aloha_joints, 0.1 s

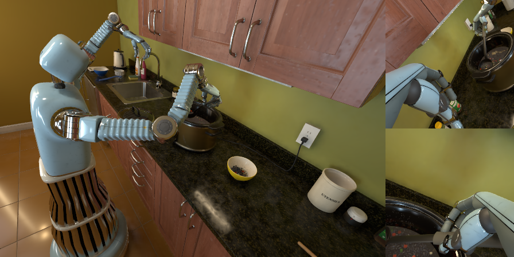R joints 80 57 -26 80 59 -91 42, 672 -229 283, -6 23 -97, 99 -14 -9, 11, tips 17 74 126, 25 105 127, 6 97 125, -11 97 122, -27 99 105. L joints 99 82 -39 64 113 -96 -24, 530 311 419, 0 0 -100, -71 71 0, 46, tips 16 -58 127, 25 -120 127, 6 -121 127, -11 -121 123, -27 -124 106. Torso joints 371. Camera 25 -849 652, 58 63 -52, 78 -61 13
[1.730, 1.425, -0.689, 1.115, 1.974, -1.671, -0.419, 0.42, 0.016, -0.058, 0.127, 0.025, -0.120, 0.127, 0.006, -0.121, 0.127, -0.011, -0.121, 0.123, -0.027, -0.124, 0.106, 1.401, 0.990, -0.447, 1.399, 1.028, -1.581, 0.734, 0.10, 0.017, 0.074, 0.126, 0.025, 0.105, 0.127, 0.006, 0.097, 0.125, -0.011, 0.097, 0.122, -0.027, 0.099, 0.105, 0.371]

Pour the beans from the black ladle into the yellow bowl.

[1.730, 1.426, -0.688, 1.116, 1.974, -1.671, -0.419, 0.42, 0.016, -0.058, 0.127, 0.025, -0.120, 0.127, 0.006, -0.121, 0.127, -0.011, -0.121, 0.123, -0.027, -0.124, 0.106, 1.400, 0.991, -0.444, 1.399, 1.030, -1.579, 0.735, 0.00, 0.019, 0.086, 0.122, 0.023, 0.090, 0.122, 0.006, 0.097, 0.125, -0.011, 0.097, 0.122, -0.027, 0.099, 0.105, 0.371]
